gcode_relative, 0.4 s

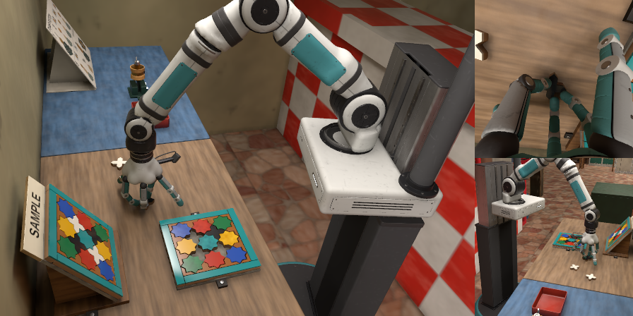R 600 14 26, 0 0 -100, 43 90 0, 25, tips 0 -20 147, 100 -32 140, 10 18 147, -11 17 146, -101 -33 140. Base. Camera 463 877 814, -11 -80 -58, -99 6 10

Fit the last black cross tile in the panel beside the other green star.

G91 G1 X-4.4 Y5.4 Z24.1 A0.0 B0.0 C0.0 S9.5
M100 (thumb) 0.0 -1.5 0.6
M100 (index) -4.1 1.6 2.5
M100 (middle) 0.6 1.0 0.7
M100 (ring) -0.3 1.2 0.7
